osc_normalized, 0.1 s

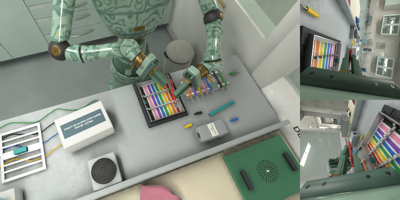R 490 0 1017, 82 50 -27, -7 -37 -92, 19. L 552 37 1006, 37 -88 -32, -8 -37 93, 9. Base. Camera 872 -238 1760, -39 19 -90, 32 94 6

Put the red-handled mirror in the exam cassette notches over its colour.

[0.018, 0.036, -0.014, 0.000, 0.000, 0.007, 0.65, 0.000, 0.000, 0.000, 0.000, 0.000, 0.000, 1.00, 0.000, 0.000, 0.000]
